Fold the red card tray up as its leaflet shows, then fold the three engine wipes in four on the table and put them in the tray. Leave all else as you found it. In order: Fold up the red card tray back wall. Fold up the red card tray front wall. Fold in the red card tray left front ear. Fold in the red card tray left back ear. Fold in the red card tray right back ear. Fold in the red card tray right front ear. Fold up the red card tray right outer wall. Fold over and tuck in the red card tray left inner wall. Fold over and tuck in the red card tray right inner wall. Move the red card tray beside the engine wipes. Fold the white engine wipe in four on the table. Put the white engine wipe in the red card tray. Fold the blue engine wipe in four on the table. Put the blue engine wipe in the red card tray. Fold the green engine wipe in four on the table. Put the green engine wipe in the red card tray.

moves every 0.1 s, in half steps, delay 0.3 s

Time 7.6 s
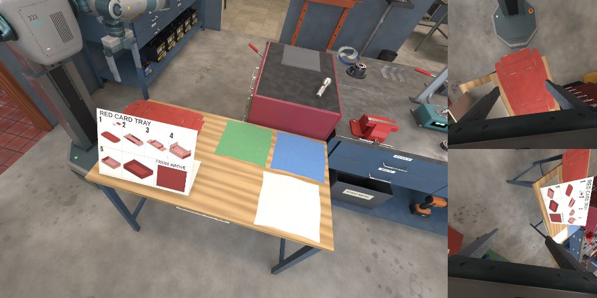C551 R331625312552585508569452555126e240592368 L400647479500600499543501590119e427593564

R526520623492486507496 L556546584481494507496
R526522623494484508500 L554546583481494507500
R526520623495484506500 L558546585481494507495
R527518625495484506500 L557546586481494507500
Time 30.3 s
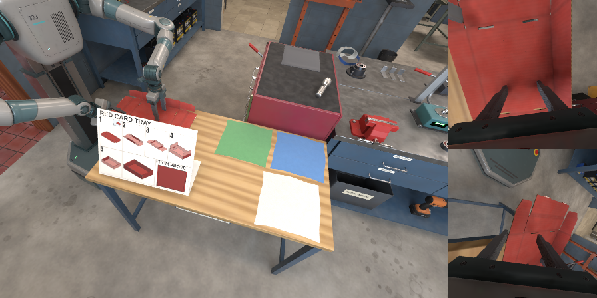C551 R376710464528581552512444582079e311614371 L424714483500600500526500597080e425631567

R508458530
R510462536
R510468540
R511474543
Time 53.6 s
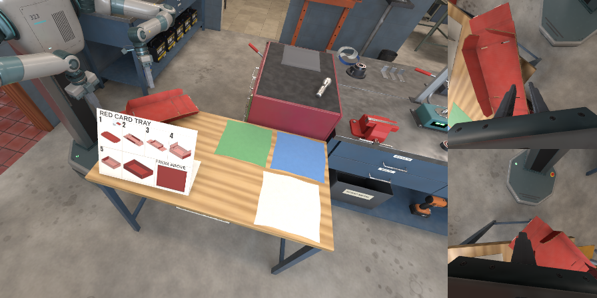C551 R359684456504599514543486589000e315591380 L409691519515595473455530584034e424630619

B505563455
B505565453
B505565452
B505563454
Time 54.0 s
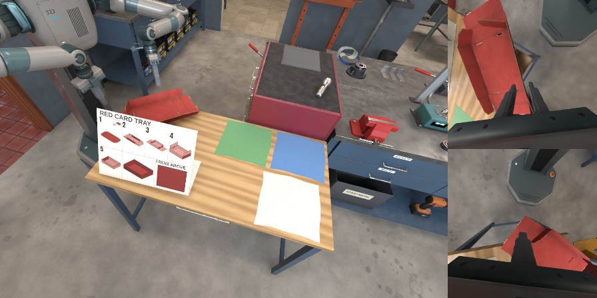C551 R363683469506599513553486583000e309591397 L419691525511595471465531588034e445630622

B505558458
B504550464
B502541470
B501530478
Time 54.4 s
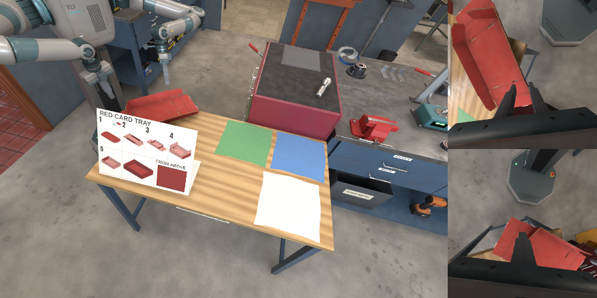C551 R367683480507599512563486576000e305591413 L430692529507595470476531592034e465630622

B501518486
hold
R496500498
hold
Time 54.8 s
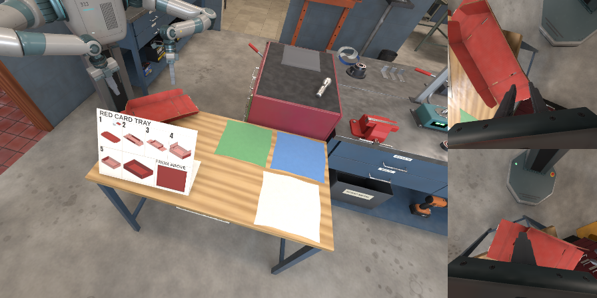C551 R371683487508599511569486571000e303591428 L438692531505595470484531594034e483630620

hold
hold
hold
hold
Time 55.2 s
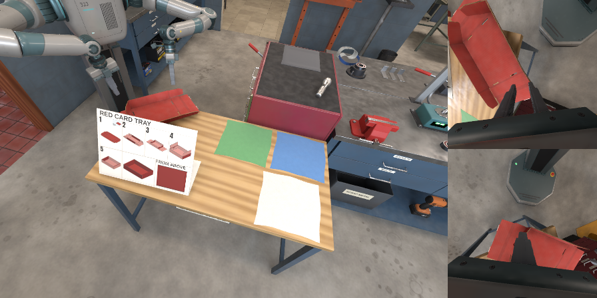C551 R370684487508599512570486571000e303591428 L437691530505595470484531594034e483630620

hold
R530506492503508495500 L497504507502510496494
R565514484507516490500 L497512516505520494500
R590518478509522485500 L498518523506530492495
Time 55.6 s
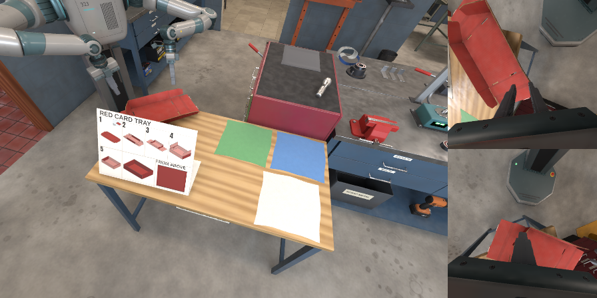C551 R371684487508599511569486571000e303591428 L438692530505595470484531594034e483630620

R598520475510524483500 L497520525509532491500
R598520475510524483500e526530501 L497520525509532491494
R598522475509524482500 L495518524507532490500
R590534478508522484500 L497518525507532490495
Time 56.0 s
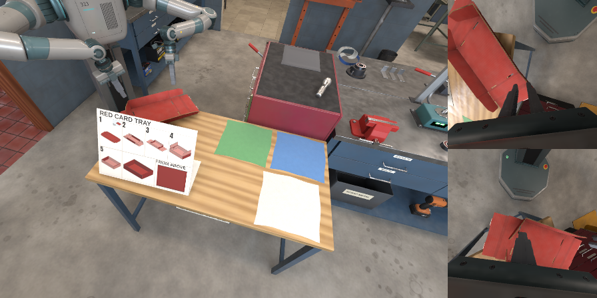C551 R384686484516598515575478562000e306596428 L437694533505596472499528596023e483630621

R577548481507518486500 L497518525506530492500
R552570487505512489500 L497518525508530493496
R529584494503508493500 L496522522509530491500
R512594499 L497532521509530491497
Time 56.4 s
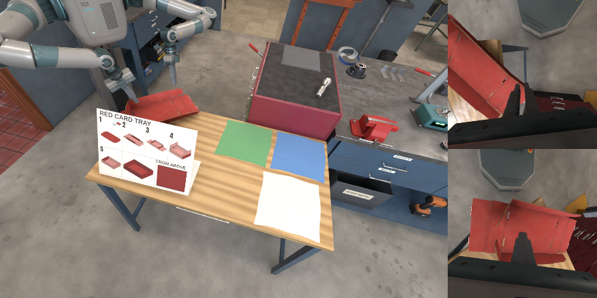C551 R399692480526595517580469551000e312602428 L437698537505597475519524595012e483630623

R504594502e514562507 L499546515506528492500
R501572503e514544507 L504564506505522494500
R499546502 L505572498
L503556495501506498500
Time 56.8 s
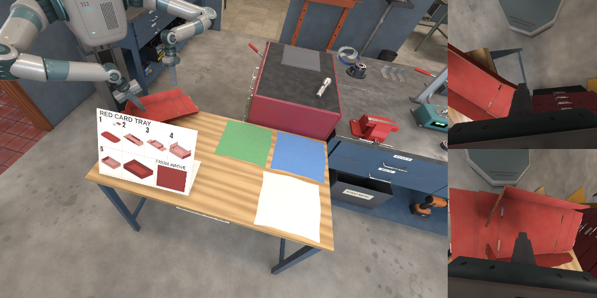C551 R404708479529594518581466547000e314613429 L437703541506598479536518591000e482632624

L502530496
L500508500
hold
hold
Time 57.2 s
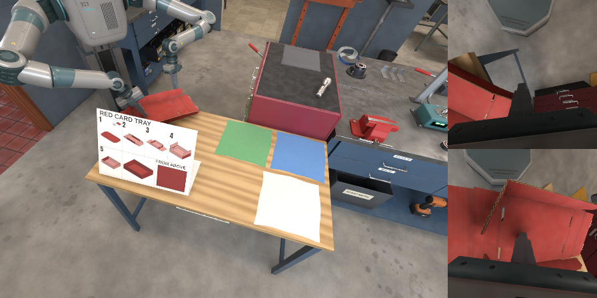C551 R404714479530594518581466547000e315616429 L438713540506598480542516589000e481636623

hold
R498504499 L507494494e504488495
R498508499 L519490489
R498510499 L531486477502506501500
L537484469506512501500
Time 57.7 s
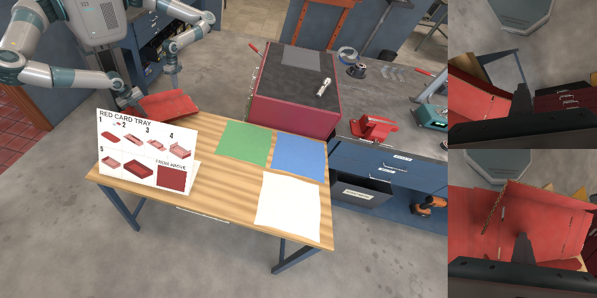C551 R404714479530594517581466547000e315616429 L438714540506598479542516589000e481636623

L540482453510520502500
L536480442513526501500
L525478428511530505500
L511478419509532509500
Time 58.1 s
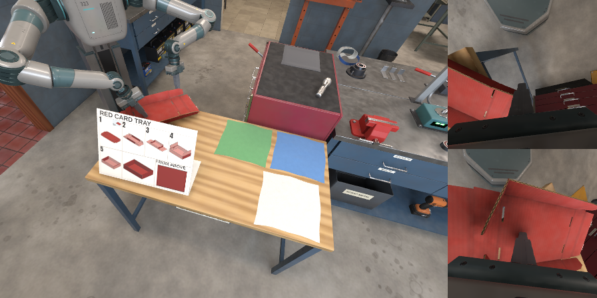C551 R404714479530594518581465547000e315617429 L443712536505598481546515588000e482632620

L491480412507534512500
L473482412504534515500e493488406
L455488421503534517500e489496411
L446492432501532516500
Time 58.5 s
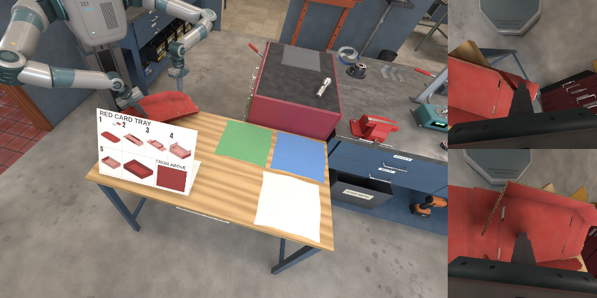C551 R404714479530594518581465547000e315617429 L447708524498599487560511579000e483629607

L438498449496532514500
L436500463490530511500
L436504476489526508500
L440506487490524506500
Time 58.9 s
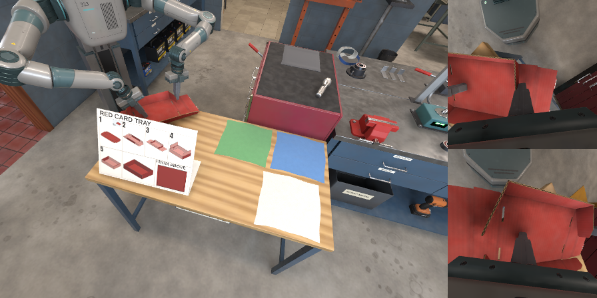C551 R404714479530594518581465547000e315617429 L440707511486599491574516566000e481629593

L447506495492518503500
L457506502
L471504504497504501500
L488502503
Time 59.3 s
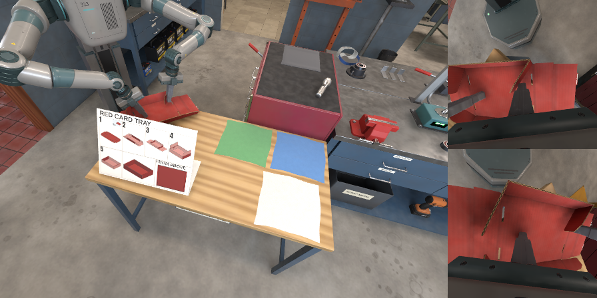C551 R404714479530594518581465547000e315617429 L429707507480597489582523552000e479632590

L518496500502496501500
L542490500505488498500
L565488506509478495500
L573490519511472492500
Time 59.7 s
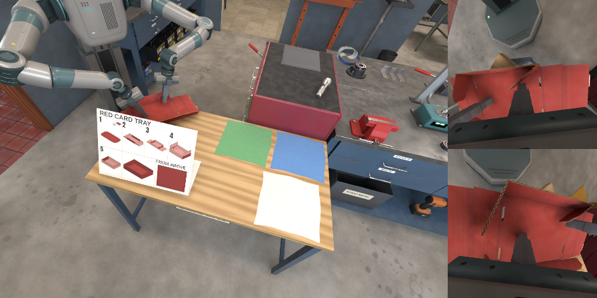C551 R404714479530594518581465547000e315617429 L425708507479597488584524549000e479633590

L574494535508468488500e512480535
L570496548505466485500e515480549
L560502566501464483500e516482565
L552504573499468484500
